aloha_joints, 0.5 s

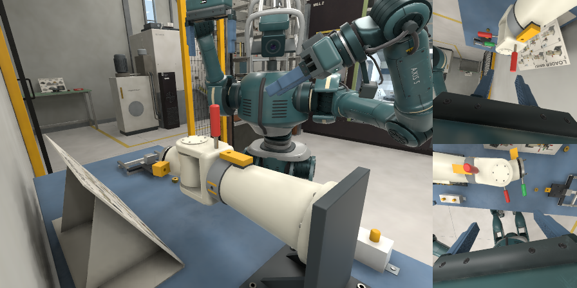R joints 156 2 -133 58 -19 105 -141, 414 -48 463, 0 0 -100, 0 -100 0, 110. L joints 81 40 -36 80 118 -94 136, 499 157 371, 2 -85 -52, 100 -3 8, 44. Torso joints 282. Base. Camera 969 290 417, -81 -49 -32, -50 86 -4
[1.411, 0.703, -0.634, 1.400, 2.060, -1.642, 2.373, 0.40, 2.722, 0.028, -2.315, 1.017, -0.336, 1.835, -2.457, 1.00, 0.282, 0.000, 0.000, 0.000]

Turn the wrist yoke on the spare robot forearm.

[1.553, 0.335, -0.768, 0.889, 1.994, -1.820, 2.083, 0.40, 2.721, 0.027, -2.314, 1.016, -0.335, 1.835, -2.456, 1.00, 0.282, 0.000, 0.000, 0.000]
